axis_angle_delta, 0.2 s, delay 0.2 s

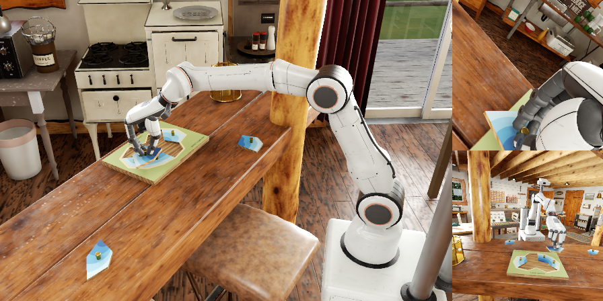R 784 -79 105, 3 -4 -100, 100 -2 3, 3, tips 22 53 176, 34 77 178, 9 78 178, -15 60 79, -31 59 72. Base. Camera 248 1023 895, 20 -81 -55, -97 -23 0

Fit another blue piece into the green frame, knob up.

position: 5.7 -7.7 -1.8; rotation: -0.11 0.00 -0.99 25.4; gripper: 0.0; thumb: 0.1 1.3 -0.4; index: -0.2 -0.6 -0.2; middle: -0.1 -0.7 -0.3; ring: 0.0 0.1 0.0; little: 0.1 0.0 0.0
base: 0.0 0.0 0.0
